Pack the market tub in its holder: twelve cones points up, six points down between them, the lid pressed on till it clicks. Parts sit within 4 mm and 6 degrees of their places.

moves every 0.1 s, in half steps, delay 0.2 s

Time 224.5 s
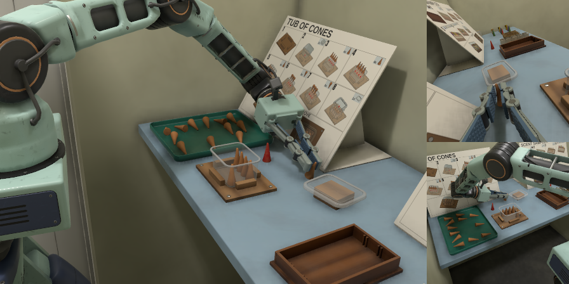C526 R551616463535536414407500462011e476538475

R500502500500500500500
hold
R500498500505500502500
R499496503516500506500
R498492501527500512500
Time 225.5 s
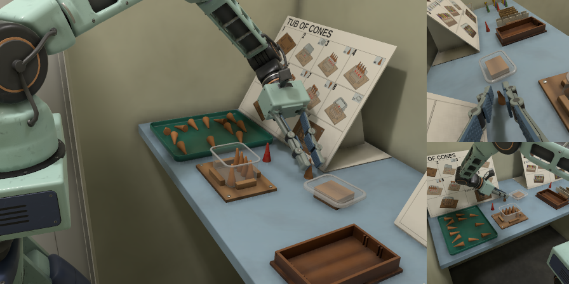C526 R552615463530562428408500462022e478517467

R500492500552500522500
R503492497552500522500
R503494497551502521500
R502496499547502520500
R504496498541500517500
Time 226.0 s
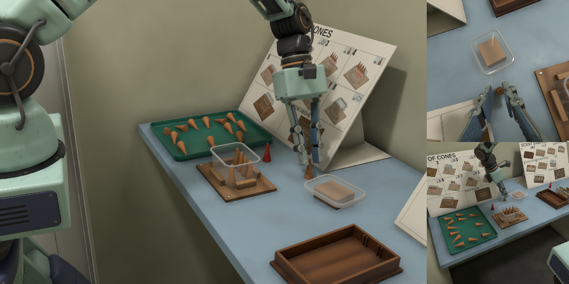C526 R552613463514593466408500462022e485495445

R503498497533500514500
R501498497521500508500
hold
hold
hold
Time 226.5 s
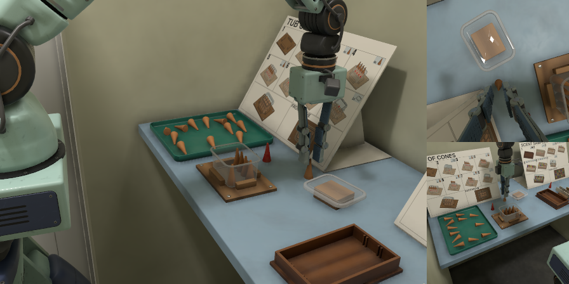C526 R553612462501600498407500462022e492490425

hold
R499502498501500502485
R498502496
hold
R499496498
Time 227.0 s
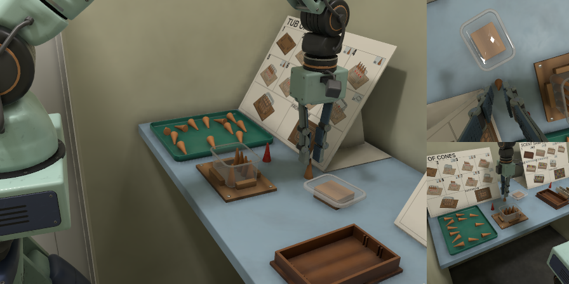C526 R552612462500600499407500462021e492490424

R497482499
R490466498498500501500
R468452497497500503497
R441444496496498506500
R419446491497498508500
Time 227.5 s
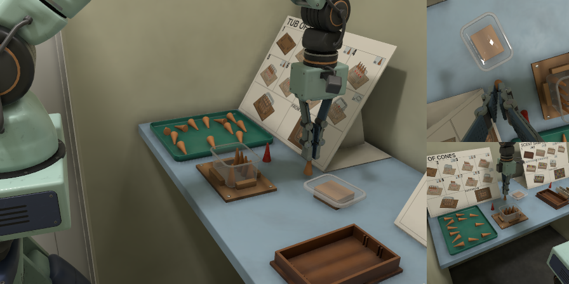C526 R552609461499600499407499462005e491487423

R409454489496498511500
R405464489496498511500
R403472489496498511500
R407480490495498509500
R423492491495498509500
